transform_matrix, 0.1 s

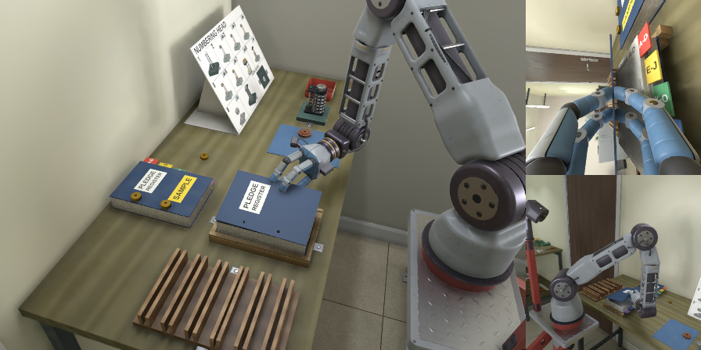R 677 -92 100, 56 80 -20, -2 -23 -97, 0, tips 18 -6 145, 18 6 146, -18 6 145, -18 -6 146. Base. Camera 548 630 747, 18 -74 -65, -96 -27 5
matrix: 0.828 -0.024 0.561 0.677 -0.551 -0.228 0.803 -0.092 0.109 -0.973 -0.202 0.100; gripper: 0.000; thumb: 0.018 -0.006 0.145; index: 0.018 0.006 0.146; middle: -0.018 0.006 0.145; ring: -0.018 -0.006 0.146
base: 0.000 0.000 0.000

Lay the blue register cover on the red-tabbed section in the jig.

matrix: 0.843 -0.026 0.538 0.681 -0.528 -0.232 0.817 -0.094 0.104 -0.972 -0.209 0.100; thumb: 0.018 0.024 0.124; index: 0.018 -0.037 0.110; middle: -0.018 -0.034 0.113; ring: -0.018 0.035 0.114
